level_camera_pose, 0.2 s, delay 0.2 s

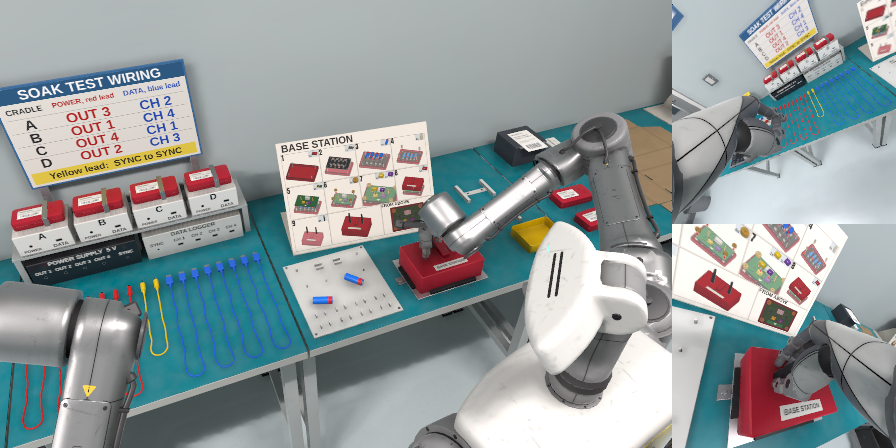R 213 915 981, 0 100 0, 16 0 99, 18, tips 16 34 134, 26 68 135, 7 68 135, -11 44 71. L -345 609 433, 0 100 0, 54 0 -84, 0, tips 27 -85 103, 30 -114 134, 6 -44 70, -11 -41 63. Base. Camera 998, -1 65 76, 100 1 0
R553729495500600500516500599018t500500500i500500500m500500500r500500500 L414652358500600500554500416000t500500500i500500500m500500500r500500500 B500500500

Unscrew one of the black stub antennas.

R553729495501600500516500599010t501504500i500495500m500495500r500500499 L413652358500600500554500416000i501496498m501500499r500501501
